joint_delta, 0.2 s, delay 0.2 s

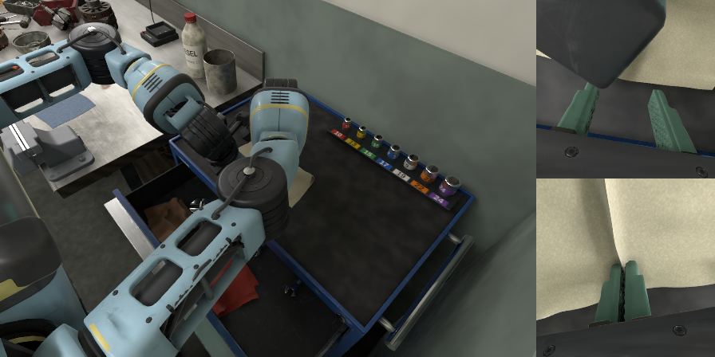R joints 101 -6 -101 38 97 -82 -136, 591 2 155, 0 0 -100, 0 100 0, 2. L joints 104 14 -98 102 65 -82 90, 479 0 186, 41 0 -91, -2 -100 -1, 49. Torso joints 496. Base. Camera 188 -381 761, 44 45 -78, 73 -69 1

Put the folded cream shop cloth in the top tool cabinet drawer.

R515509495522512495511498 L499500500500500500500500 B500500500
